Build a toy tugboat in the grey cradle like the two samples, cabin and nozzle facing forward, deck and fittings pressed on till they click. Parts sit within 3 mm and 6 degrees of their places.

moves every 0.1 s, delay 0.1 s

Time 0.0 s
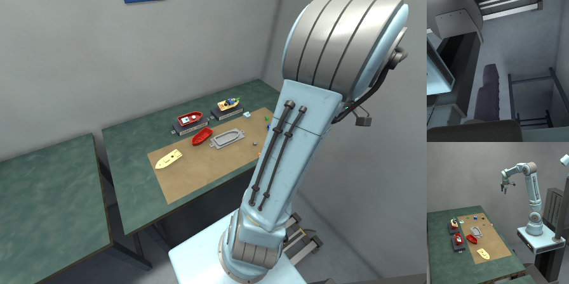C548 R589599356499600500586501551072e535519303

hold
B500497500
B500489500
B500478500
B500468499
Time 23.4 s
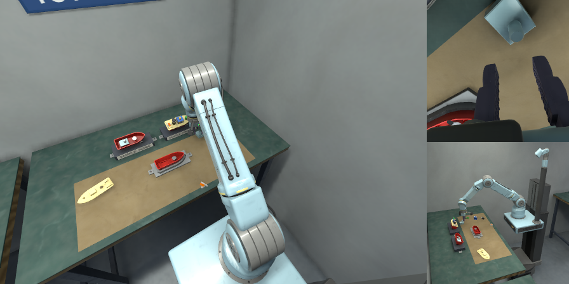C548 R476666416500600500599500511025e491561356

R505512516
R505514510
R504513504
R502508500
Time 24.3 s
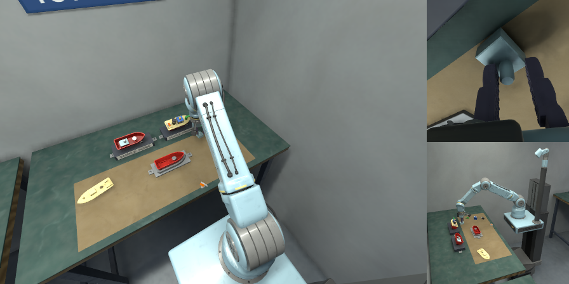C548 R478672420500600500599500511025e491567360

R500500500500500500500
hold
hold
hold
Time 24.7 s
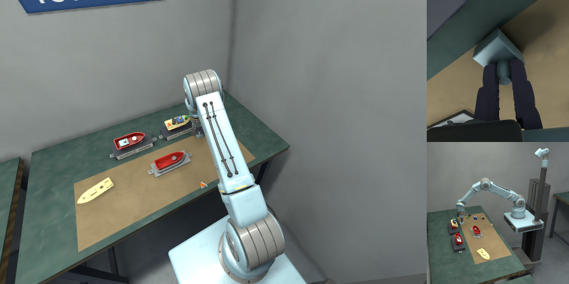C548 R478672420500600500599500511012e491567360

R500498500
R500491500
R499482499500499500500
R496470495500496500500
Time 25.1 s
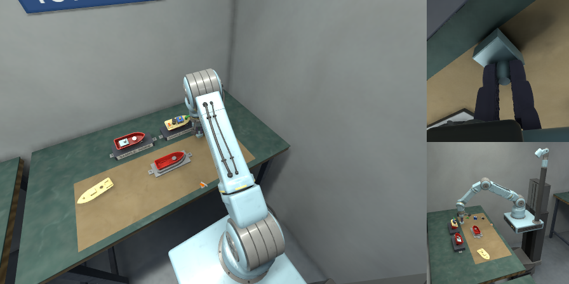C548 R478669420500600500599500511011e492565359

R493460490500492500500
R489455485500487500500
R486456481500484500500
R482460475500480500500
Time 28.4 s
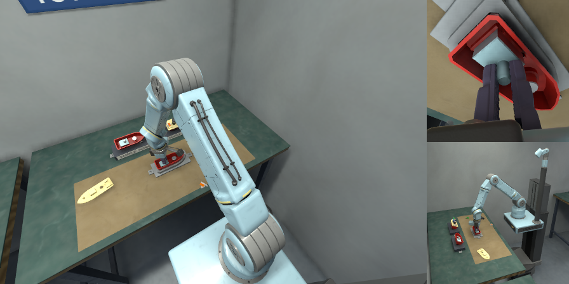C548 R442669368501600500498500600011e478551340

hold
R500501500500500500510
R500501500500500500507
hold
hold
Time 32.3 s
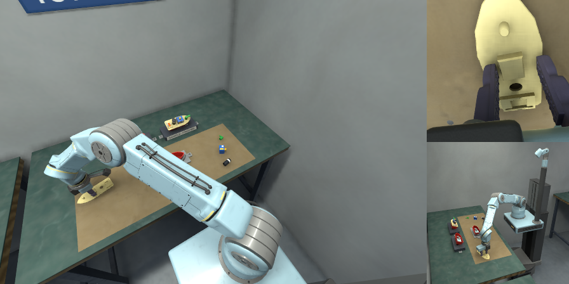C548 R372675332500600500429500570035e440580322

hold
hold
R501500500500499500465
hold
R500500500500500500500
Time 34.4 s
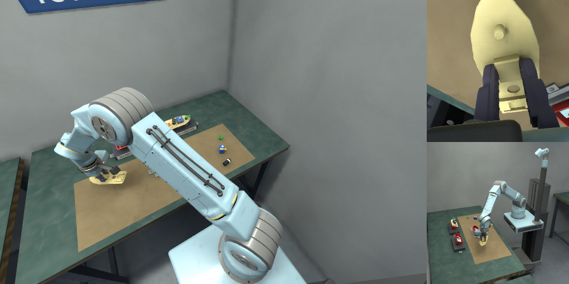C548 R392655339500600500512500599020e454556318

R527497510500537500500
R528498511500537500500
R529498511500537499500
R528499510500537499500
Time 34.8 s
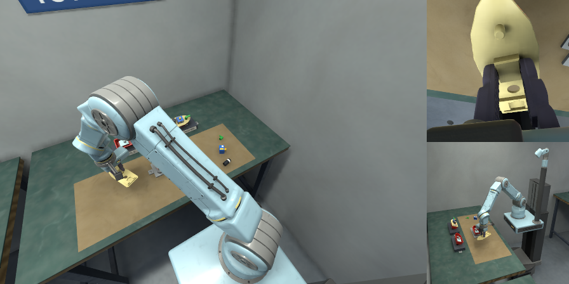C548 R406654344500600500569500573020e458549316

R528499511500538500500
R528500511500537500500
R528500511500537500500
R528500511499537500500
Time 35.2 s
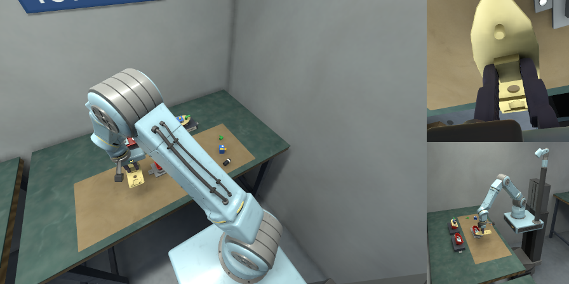C548 R418654349500600500597500524020e462545314

R528500511499536500500
R529502511500537500500
R529503511500537499500
R529504511500537499500
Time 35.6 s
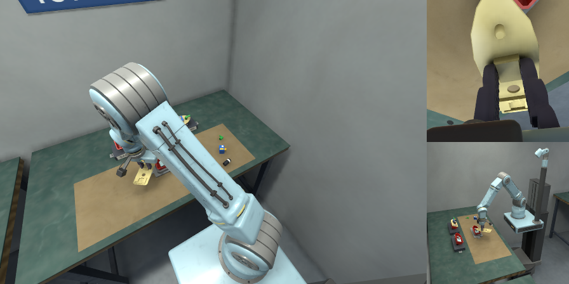C548 R429655353500600499597500475020e464543313

R529506511500537500500
R528506510500536500500
R526507510500534500500
R522506509500529500500
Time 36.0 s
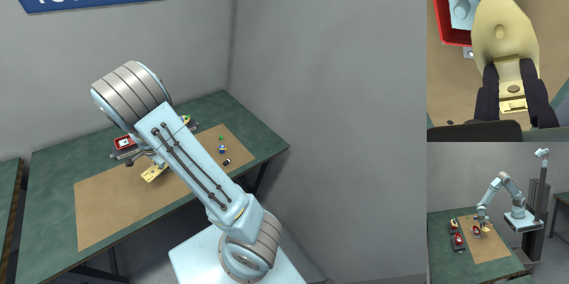C548 R441658358500600500569500428020e464543314

R517505506500522500500
R510503503500513500500
hold
hold
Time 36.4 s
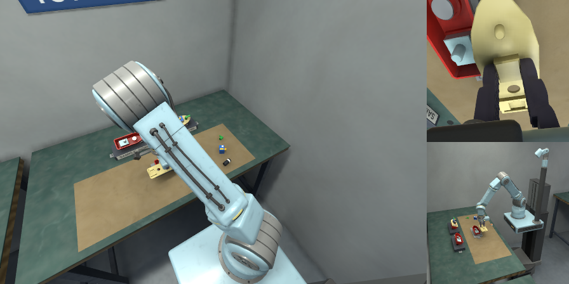C548 R446659359500600500552500414020e464543314

hold
R501500508500500500500
R502501518500501500500
R503501526
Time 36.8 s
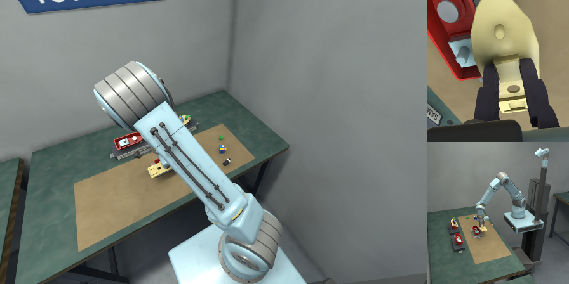C548 R447659363500600500551500414020e464545317

R503501528499501500500
R503501526
R502501522500501500500
R501502514
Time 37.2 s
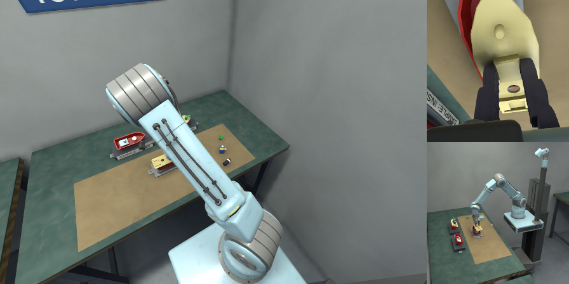C548 R448660374500600499550499413020e464548323

R501504509
R500505504
R500504501
R500505500
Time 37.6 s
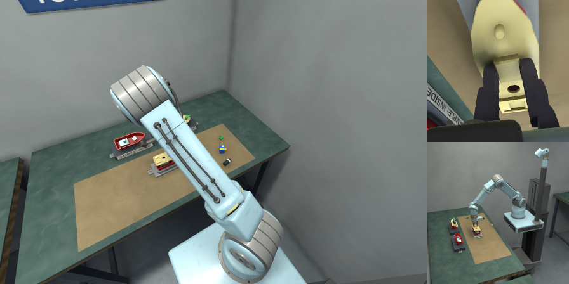C548 R448662377500600499550499413020e464550325

R500507500
R500509500
R500511500
R501511500
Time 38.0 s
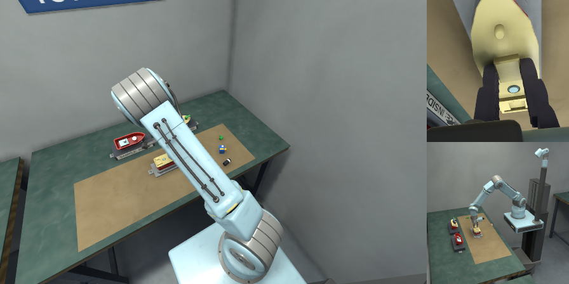C548 R448666377500600499550499413020e463553327

R500511500
R501511500
R501514500
R501514500
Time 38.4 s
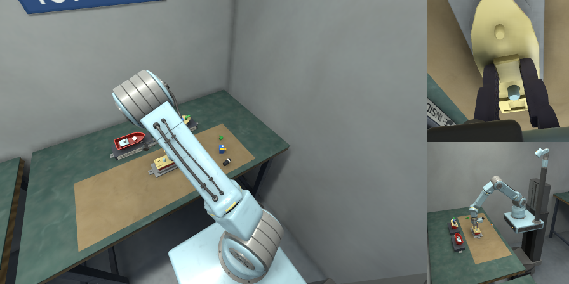C548 R448667377500600499550499413020e462554329

hold
R501509500
R501505500
R501501500
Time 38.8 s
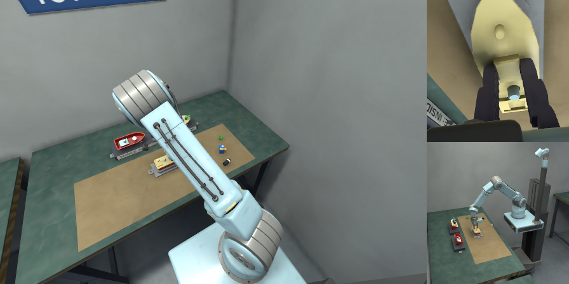C548 R448667377500600499550499413020e462553328

R501498500
R501497501
hold
hold
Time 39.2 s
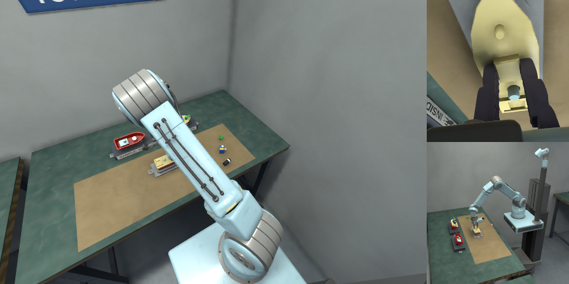C548 R448666377500600499550499413020e463553328

hold
R501501500
R501503500
hold
hold
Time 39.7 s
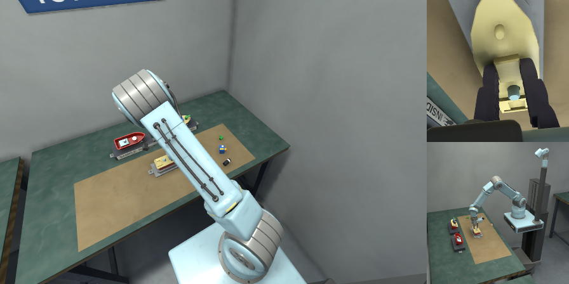C548 R448667377500600499550499413020e463553328

hold
R501501500500500499511
hold
hold
hold
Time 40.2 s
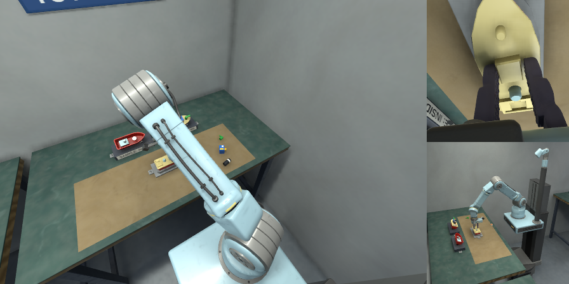C548 R448667377501600499550499413032e462553328

R500500500
R500499501
R499494501
R499486501
R505483496500505500500
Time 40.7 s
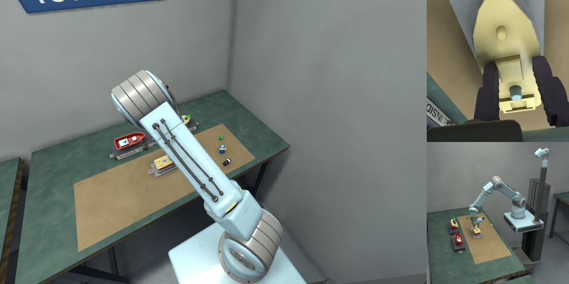C548 R448665377501600499550499413032e463552326

R514489489499513498500
R524497481498522496500
R531502474498530494500
R536504471499534493500
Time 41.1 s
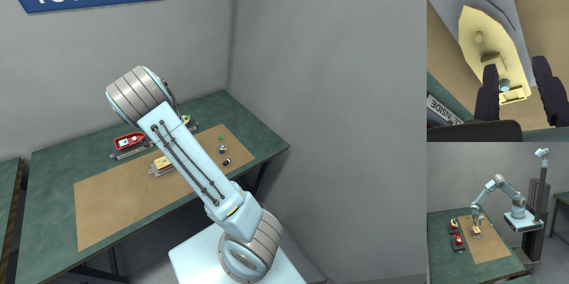C548 R457662369505600496521495402032e462548320

R539506469500536492500
R539506469501536492500
R537506470501534492500
R530504476501528493500
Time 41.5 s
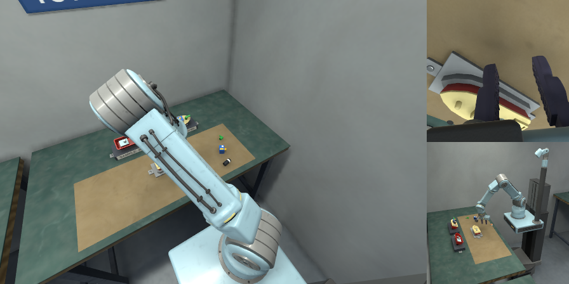C548 R472664357513599492473496404032e459548314

R522503483501520494500
R514502489501512496500
R506501496500505498500
hold
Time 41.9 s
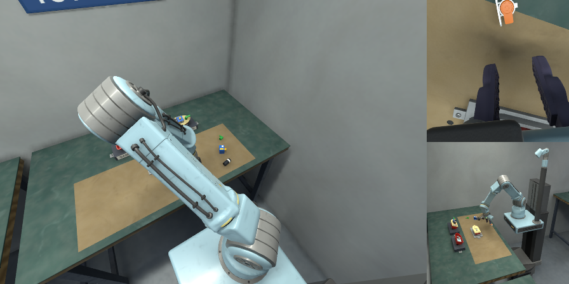C548 R481665351518598490448500414032e457549312

hold
R500500500
R504502497499499499500
R510506493498499497500
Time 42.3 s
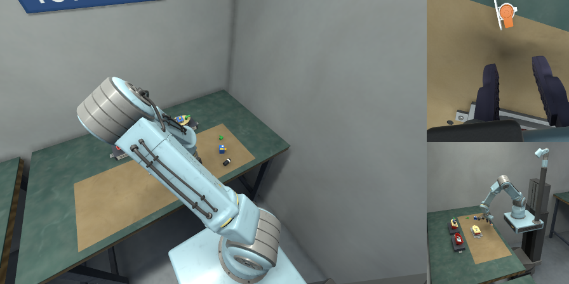C548 R481665350519598489449500414032e456549312

R516512490498499495500
R520517487497499494500
R517518488497499495500
R509517491
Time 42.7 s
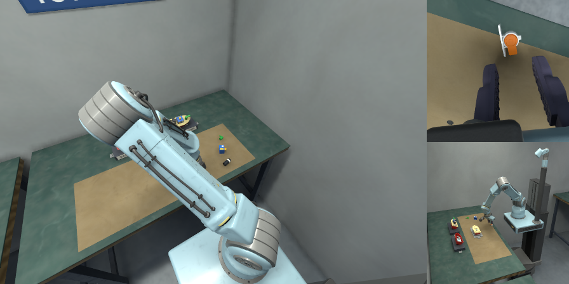C548 R488671346525596486450500414032e453554315

R502512496
R499505499
R499501500499500500500
hold
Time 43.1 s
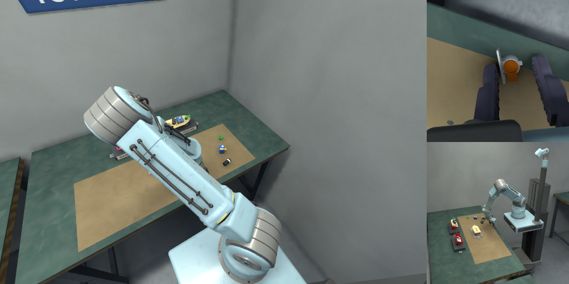C548 R489675344527595484450500413032e452557317

R500500500
R500500500500500500468
hold
R500500500
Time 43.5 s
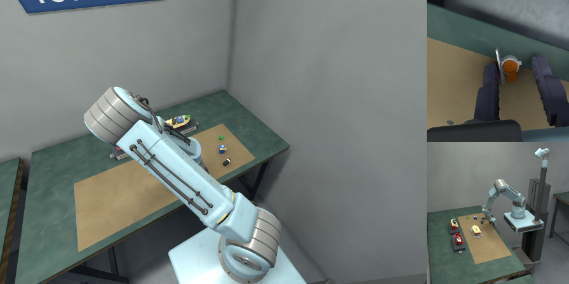C548 R489675344527595484450500414024e452557317

hold
hold
hold
R500495500
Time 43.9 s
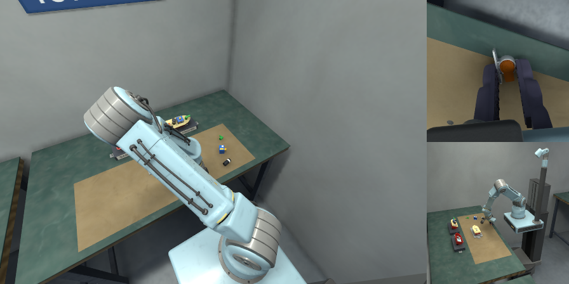C548 R489675344527595484450500414017e452557317

R500486500500499500500
R495480501500492502500
R486478503499481506500
R480482506498471508500
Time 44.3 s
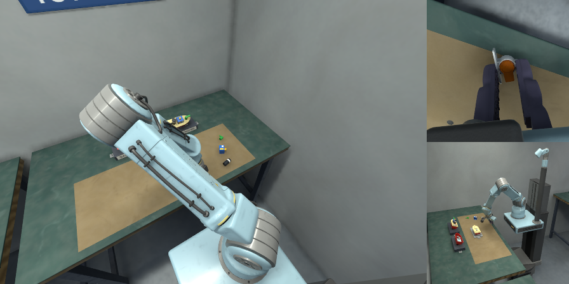C548 R487669345526596486458498409017e456549312

R476491507497466509500
R474497507498464509500
R474498506499463509500
R474498506500463508500
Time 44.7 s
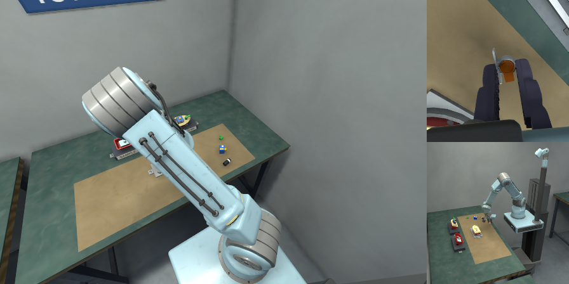C548 R476665348516599495516493402017e464543312

R475498507501463507500
R474497507502462506500
R474497507503462505500
R474498507504463504500
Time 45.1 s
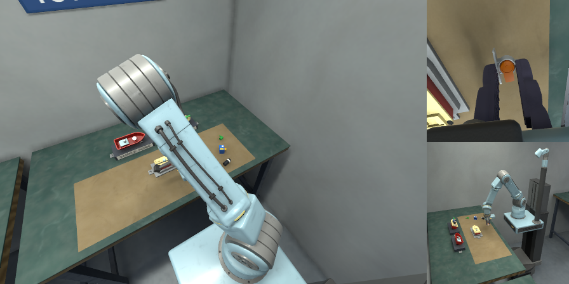C548 R466664350508600503562498422017e469540314

R475498506505463503500
R475497506505463503500
R474497507506462502500
R475498507508463501500
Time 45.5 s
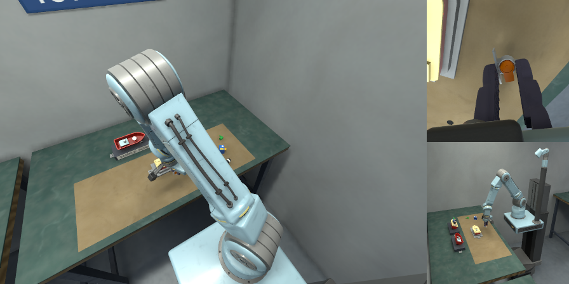C548 R454663353498599512595506469017e472539316

R475498505509464500500
R475497506509464499500
R475497507509465498500
R479498505508471498500
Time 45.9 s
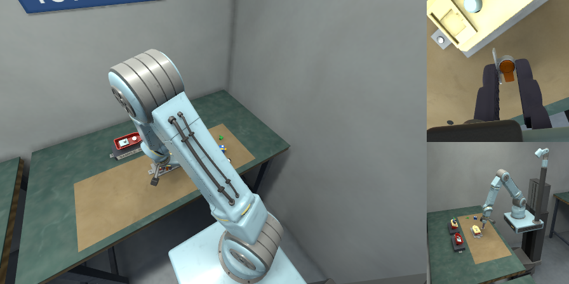C548 R442661357488597522595505531017e471540316

R485498503507479499500
R492499502505488499500
R497500501502495499500
R499500500500499500500
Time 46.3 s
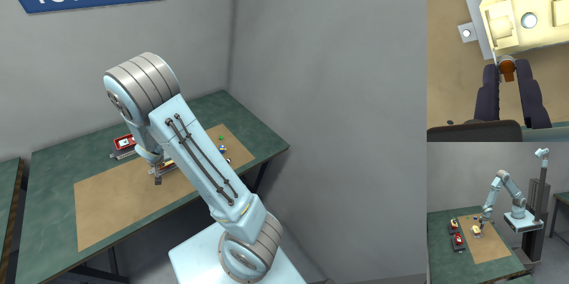C548 R438661358484595526586500551017e469540315

hold
hold
R498501506
R495501511501500499500
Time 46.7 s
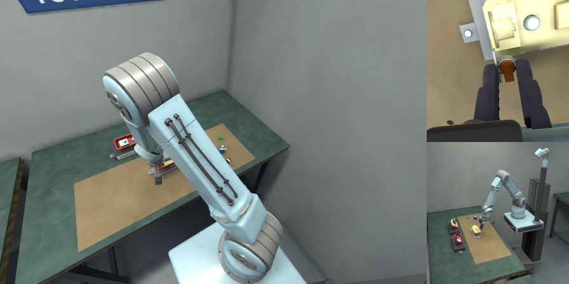C548 R438661358484595526586501551017e469541316

R493501513
R493501512
R495502511501500500500
R496503508
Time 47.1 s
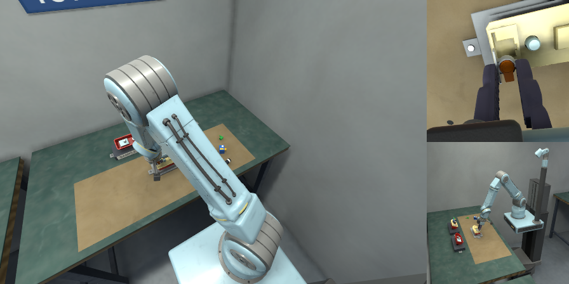C548 R435662363485595527586499551017e467543318

R497503503
R500503501
R500504500
R500505500
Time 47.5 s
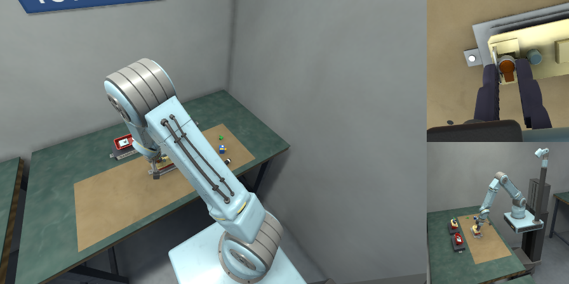C548 R434663365485595528586499551017e466544319

R500505500
R500504500
R500505500
hold
